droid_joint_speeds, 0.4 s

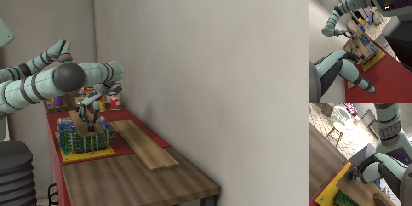R joints 106 82 -91 107 -90 130 10, 372 -284 143, 0 0 -100, -98 19 0, 12, tips 14 27 105, 18 52 105, 3 51 105. L joints 76 65 -34 106 152 -105 -1, 433 155 206, 0 0 -100, 11 99 0, 81, tips 13 10 103, 18 -89 104, 3 -89 106. Torso joints 222. Base. Camera -54 -1397 506, 52 82 -25, 84 -54 -2

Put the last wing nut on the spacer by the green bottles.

[-0.03, 0.00, 0.00, 0.01, 0.00, -0.04, 0.01, 1.00, 0.000, 0.000, 0.000, 0.000, 0.000, 0.000, 0.000, 0.000, 0.000, 0.00, 0.00, 0.00, 0.00, 0.00, 0.00, 0.00, 0.00, 0.000, 0.000, 0.000, 0.000, 0.000, 0.000, 0.000, 0.000, 0.000, 0.000, 0.000, 0.000, 0.000]
